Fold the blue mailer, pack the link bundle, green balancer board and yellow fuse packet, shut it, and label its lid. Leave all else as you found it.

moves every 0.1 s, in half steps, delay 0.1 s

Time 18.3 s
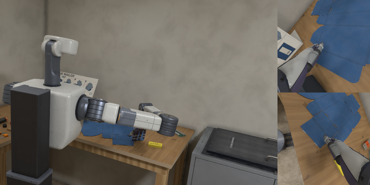C515 R517687651515590458469544584027t555604575i526641601m506651604r483645597l461620589e546624575 L410691726486595473450470419030t555396574i526356596m503346601r483355598l461379588e334629676

R457504442493450500500m501497503 L561510545503482498500e574500515
R450504450495448499500m501497503 L562508547503490498500e575502509
R445504458496446500500m502498502 L564510546503496498500m502500500e580504506
R442504469496448500500m502498502 L565510540503498498500m502500501
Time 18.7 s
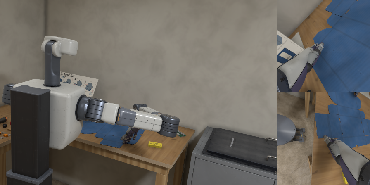C515 R509687642527589463446546571027t555604575i526641601m505651604r483645597l461620589e547624572 L421692734490596475457473414031t555396574i526356596m503344600r483355598l461379588e344629678

R444506480496454500500m502500501 L563508533503500498500
R448506491495462499500 L556506525
R454506497496468498500m502500500 L547504517500502500500m502503503
R465504500496476498500 L534504510m502503504
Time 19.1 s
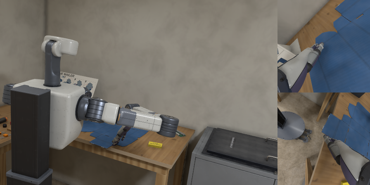C515 R498687639537589473427546550028t555604575i526641601m504652604r483645597l461620589e546626576 L433693740492597478457476413031t555396574i526356596m504344600r483355598l461379588e362630678

hold
Rm503500500
R499506503 L502504499m503502502
Rm503501499
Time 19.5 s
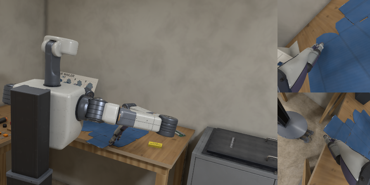C515 R496687639539589475424546546028t555604575i526641601m504652603r483645597l461620589e546626577 L435693741492597478456477413031t555396574i526356596m504345601r483355598l461379588e365630678

R501502502 L502500499m503503502
R504482502497500499500 L498480501m503502501
R505462509497504499500m502501499 L492460498497506502500m503504503
R495462540502516499500m500501499e495488535 L483456480497514502500m501502502
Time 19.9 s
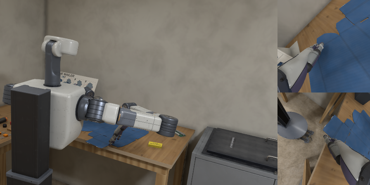C515 R496685639538589474424546546028t555604575i526641601m506653603r483645597l461620589e546626577 L435691741491597477456476413029t555396574i526356596m506347602r483355598l461379587e365629678

R482478576505528501500m498500499 L476468456496522505500m498500501
R470494608506536503500m498500500 L474480439494530506500m498498499
R465504622507542505500 L471490431494532506500e437488502
R465508630509544504500 L472492424494534506500e440494500
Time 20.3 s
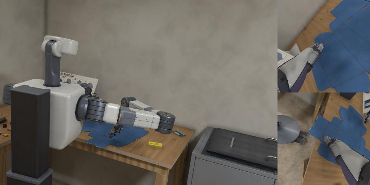C515 R491681657530590469436543564028t555604575i526641601m505654602r483645597l461620589e542627592 L430685730483596477442472424030t555396574i526356596m505347602r483355598l461379587e353626680

R464508628509544504500 L470492420492536507500e442494497
R463508626512544505500l499502497 L470492420492536507500
R462508629512544505500 L468492421493534509500
R464508628512544505500 L471494422493534509500
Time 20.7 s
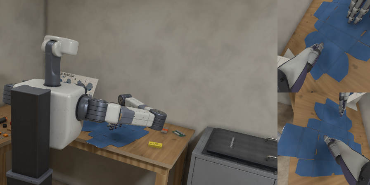C515 R483683682517593468458537583028t555604575i526641601m505653602r483645597l460620589e532631611 L423683715474594479427466441030t555396574i526356596m505347602r483355598l461378587e342625679

R464508628512546505500 L471494422493536509500
R464508625512544505500 L472494424492534507500
R464508625509544504500e421500579 L471492422494534506500e468490493
R465510622509544504500e414496576 L470492425494534506500l499497497
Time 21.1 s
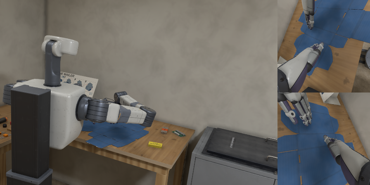C515 R476684708504595470484530594028t555604575i526641601m505653602r483645597l460620589e518633627 L417682699464592483417460462030t555396574i526356596m505347602r483355598l461378587e334624677

R467512614511540503500e412496568 L471496431494530506500
R474520590511532503500 L479508445494524506500
R482528564508522502500 L486520460496518505500l500501500
R494538534504512500500 L492532479l500501501
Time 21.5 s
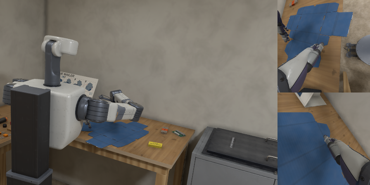C515 R470688726496597475505525597028t555604575i526641601m505653602r483645597l460620589e502633638 L412683688458590487413456478030t555396574i526356596m505347602r483355598l460376584e330624676

R499540514 L498538492
R501528502502502499500 L500528500
R500512500
hold
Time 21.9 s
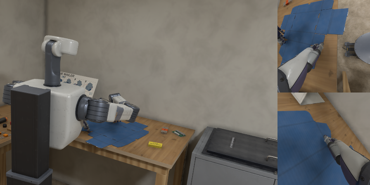C515 R469693728496597476508524597029t555604575i526641601m504654601r483645597l460620589e500635639 L412687687458590488412457479030t555396574i526356596m505347602r483355598l460377585e330627676

hold
hold
R500502493498500501500 L505504504499498503500
R499502487m499498502 L510506506498496501500
R497502483496500500500i500499500 L514506508500494500500m499500500
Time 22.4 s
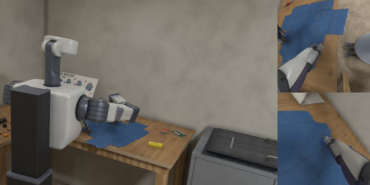C515 R469693727496597477508524597029t555604575i526641601m505655601r483645597l460620589e501636638 L412688687459590488412457478030t555396574i526356596m505347602r483355598l460377585e330627676

R499502482i500503496 L510506508500492500500
R507502477496502500500 L490504511499494503500
R518502467494502501500i501504494 L470504513498496504500
R528498453494498501500i501504495m500497503 L455502517499494505500m497502502
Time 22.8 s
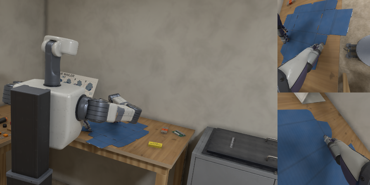C515 R470693723496597475508525596029t555604575i526641600m504655600r483645597l460620589e505636635 L412688689460591486413458475031t555396574i526356596m506345600r483355598l460377585e329627675

R536498442491494501500 L451502519500492504500m497503504
R540496435491488501500m500496504e559494458 L454502520499490503500
R541496432491484501500m499497504 L463502519499488503500m497504505
R541496432491482501500i500502498m499496505 L472502519499488503500
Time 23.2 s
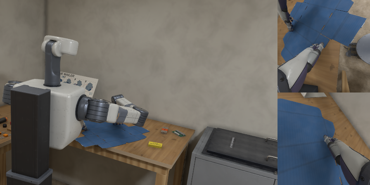C515 R477692711497596472503529596029t555604575i527642599m505654601r483645597l460620589e517636627 L404688692460590484414457471031t555396574i526356596m505344599r483355598l460377585e322627673

R539498433491482501500 L482504517499488503500m498505505
R542498434490480499500i500502497m500497504 L491504517498490501500m498504504
R541498432490480499500i500502498 L500506516498490501500m498504505
R542496434490482499500i500500499 L508506514499490503500
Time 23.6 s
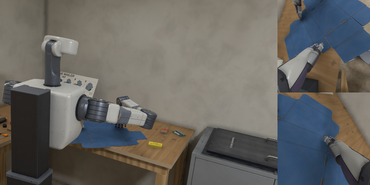C515 R485691698502595468490532594031t555604575i527644596m504654601r483645597l460620589e527635616 L401688695462591482416458466030t555396574i526356596m505347602r483355598l460377585e321627672

R542498434490484499500i500499501m500496505 L517506513501490502500
R546498436490484499500m500496504 L523508512501492502500
R546498436490484499500m500496504 L532508511498492501500m496503503
R546498436490486499500 L539508507498494501500m497501500e539500514
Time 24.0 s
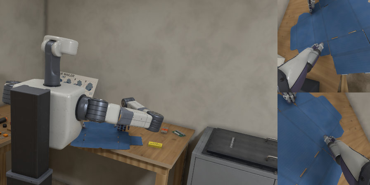C515 R493689684506593464480537591030t555604575i527644596m505654602r483645597l460620589e535634606 L405688697465592481417460461029t555396574i526356596m504349605r483355598l460377585e324627673

R547500438490488499500 L547510505498494501500m498499498e541500515
R547500442490490499500e527482452 L549510501498494501500m500500499
R545500446493492500500m499497503 L551508500498496501500m502499499
R539500452493494500500 L550508498498498501500
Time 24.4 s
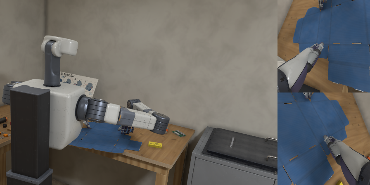C515 R502688672510591461473540587030t555604575i527644597m505654602r483645597l460620589e540631595 L413689698467592480418462457029t555396574i526356596m501349604r483355598l460377585e331627676

R533502457 L547508498499498503500m503500500
R530502464495498499500 L543508498498498501500m503500500
R527502470495498499500 L537508497498498501500m504500500
R516502484 L524506498m504500500
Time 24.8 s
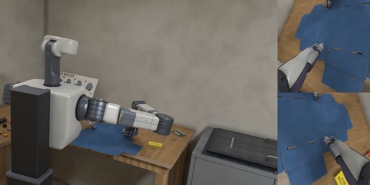C515 R508688664512591460471542586030t555604575i527644597m504654602r483645597l460620589e543629587 L422689697469593480419463455029t555396574i526356596m502348603r483355598l460377585e338629677

R509502495 Lm504500501
Rm500496504 L504504500m504500501
hold
Lm503499499
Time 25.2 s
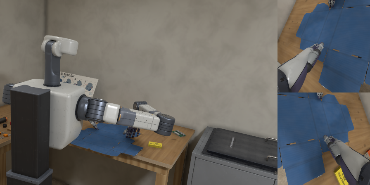C515 R510688662512590459470543585030t555604575i527644597m504653602r483645597l460620589e544628586 L424689697469593480419463455030t555396574i526356596m504347602r483355598l460377585e339629678

R503502501m500496505 L502502499
R509484499497498499500 L498486497
R519464501501496502500 L491468489498502501500
R535468508511484507500m500499502 L493468456501504497500m501501501
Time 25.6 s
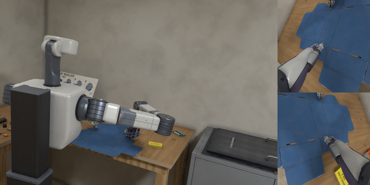C515 R511686662512590458469543585028t555604575i527644597m504650605r483645597l460620589e544627585 L424688697468593479419462455030t555396574i526356596m506346601r483355598l460377585e338628678

R547490512521472516500m500503497 L496484414504506495500m498501501
R557512518528462521500m500503496 L500500382505506493500e473504493
R562522522532458523500m500500499 L503506371506506490500
R563528524533456525500m500499500 L505508370506508490500
